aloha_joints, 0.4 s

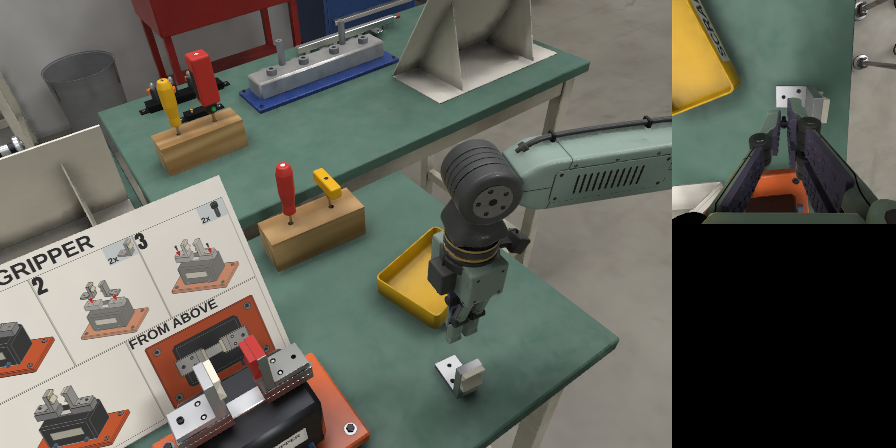R joints 66 106 -78 122 109 -90 -15, 618 -13 111, 1 1 -100, -96 29 -1, 6. Torso joints 614. Base. Camera 377 363 697, 59 -45 -67, -66 -75 -8
[1.161, 1.846, -1.366, 2.135, 1.909, -1.576, -0.266, 0.05, 0.614, 0.000, 0.000, 0.000]

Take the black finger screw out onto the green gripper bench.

[1.157, 1.794, -1.469, 2.174, 1.810, -1.512, -0.250, 0.00, 0.615, 0.000, 0.000, 0.000]
